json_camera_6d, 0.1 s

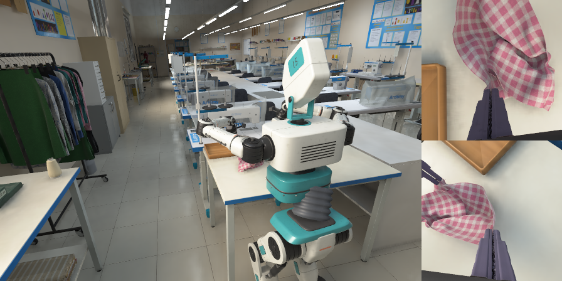R 408 -3 1566, -27 84 47, 70 -16 70, 2. L 190 95 1561, 29 84 45, 28 37 -88, 2. Base. Camera 743, -5 -93 -37
{"right": {"position": [0.408, -0.003, 1.566], "rotation": [-0.661, -0.516, 0.545, 0.700, -0.161, 0.696], "gripper": 0.002}, "left": {"position": [0.190, 0.095, 1.561], "rotation": [0.915, -0.383, 0.126, 0.279, 0.374, -0.885], "gripper": 0.002}, "base": [0.000, 0.000, 0.000]}

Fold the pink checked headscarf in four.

{"right": {"position": [0.411, -0.014, 1.562], "rotation": [-0.726, -0.532, 0.436, 0.631, -0.261, 0.730], "gripper": 0.000}, "left": {"position": [0.183, 0.077, 1.551], "rotation": [0.923, -0.375, 0.088, 0.242, 0.385, -0.891], "gripper": 0.000}, "base": [0.000, 0.000, 0.000]}
